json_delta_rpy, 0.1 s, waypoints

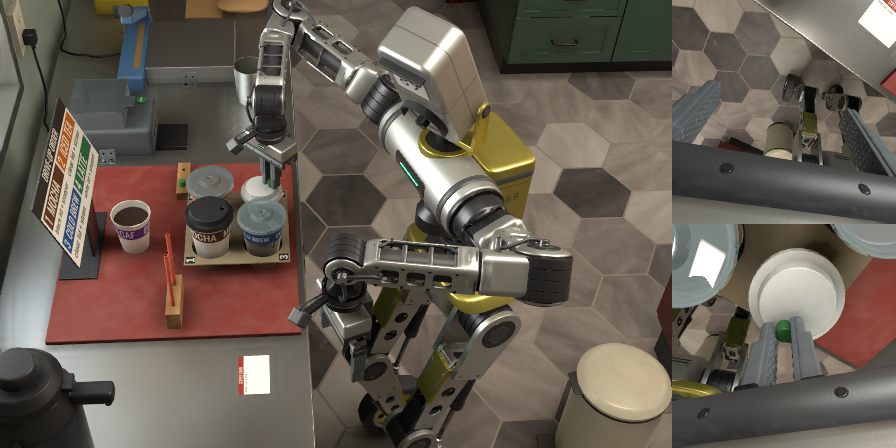R 311 -231 138, 0 0 -100, 43 -90 0, 14. L 394 314 251, 0 0 -100, 0 -100 0, 110. Base. Camera 813 1167 1461, -30 -65 -70, -92 40 3

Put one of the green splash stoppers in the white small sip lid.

{"right": {"position": {"x": 0.5, "y": 0.0, "z": -0.2}, "rotation": {"roll": 0.0, "pitch": -0.2, "yaw": -0.3}, "grip": 0.27}, "left": {"position": {"x": 0.2, "y": -0.1, "z": 0.1}}}
